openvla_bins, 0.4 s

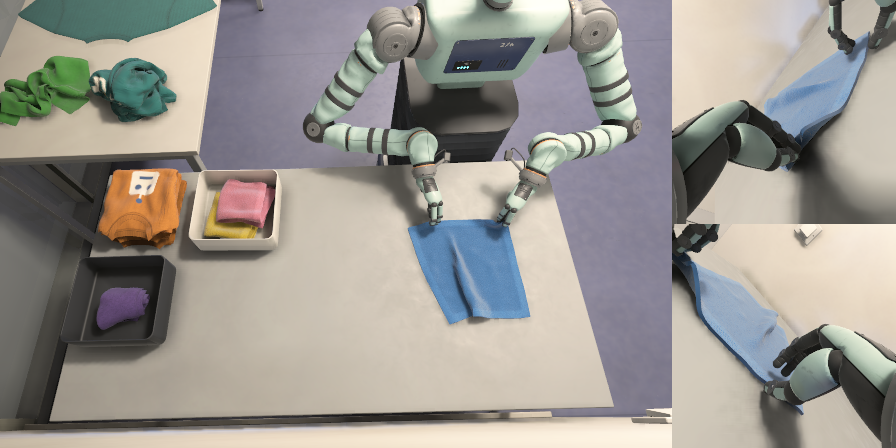R 263 -16 1117, 9 78 62, 13 61 -78, 17, tips 13 25 105, 18 55 106, 3 54 105. L 445 -13 1099, -12 64 75, 49 -62 61, 0, tips 12 -35 104, 19 -39 104, 2 -46 106. Base. Camera 1797, -3 -42 -91

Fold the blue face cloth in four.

123 114 128 142 122 121 109 128 122 128 128 135 128 128 135 128 128 128 128 128 128 128 0 128 128 128 128 128 128 128 128 128 128 128 128
